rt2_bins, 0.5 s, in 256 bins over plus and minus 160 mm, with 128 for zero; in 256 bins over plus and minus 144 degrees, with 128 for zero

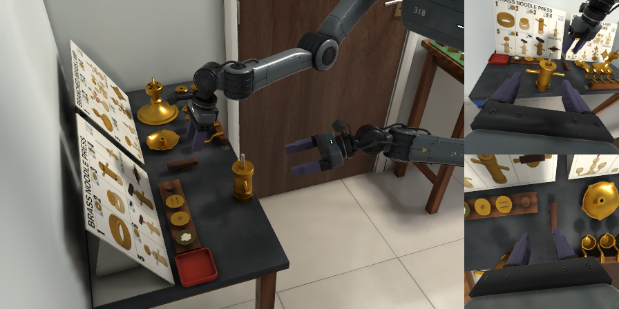R 701 -303 933, 26 -9 -96, -25 -97 3, 46. L 542 -55 950, 82 -51 -26, -53 -85 0, 80. Base. Camera 1206 606 1750, -44 -63 -64, -81 59 -2

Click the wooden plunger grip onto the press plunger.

0 141 93 81 128 122 123 129 127 129 131 128 128 128 37 128 128 128
